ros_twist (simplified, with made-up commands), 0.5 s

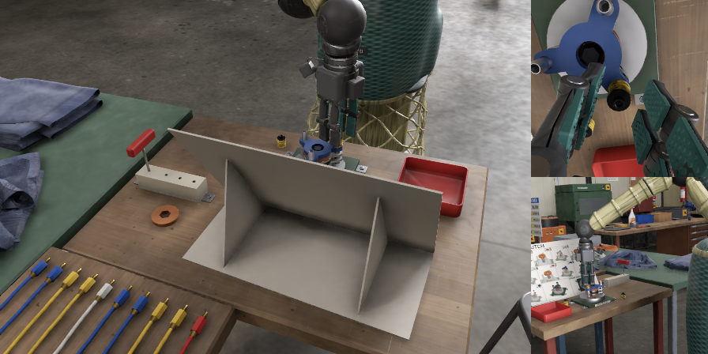R 723 81 114, 1 0 -100, -90 44 0, 38. Camera 1534 290 658, -71 -34 -62, -38 92 -7

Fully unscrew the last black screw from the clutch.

twist: {linear: {x: 0.000, y: 0.001, z: -0.001}, angular: {x: 0.00, y: 0.00, z: -0.01}}
gripper: {position: 0.002}
